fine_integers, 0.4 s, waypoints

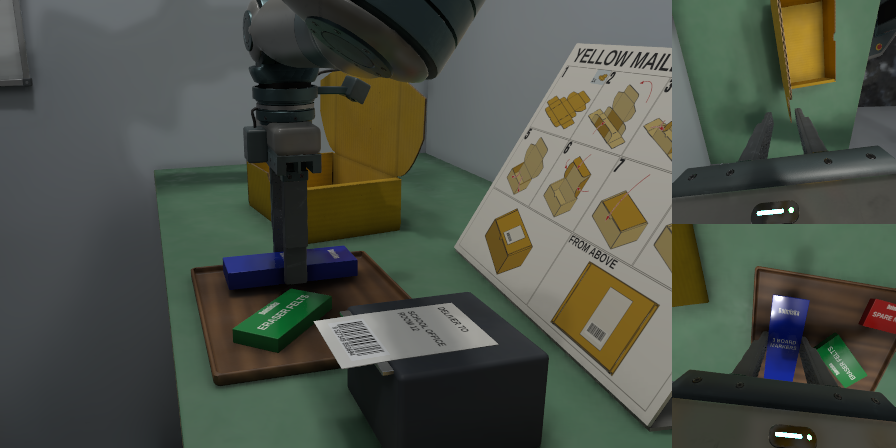R 466 -134 27, 0 1 -100, -29 -96 0, 54. L 758 215 246, -7 1 -100, -99 15 8, 39. Base. Camera 118 -777 290, 52 81 -29, 84 -54 -1
46562,-13448,2693,-31017,4655,30,5371,75806,21451,24644,20178,-23447,-911,3944,0,0,0

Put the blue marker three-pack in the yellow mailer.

47910,-11649,10871,-31264,2582,48,5196,75750,21515,24659,20221,-23445,-808,3944,-51,9,1
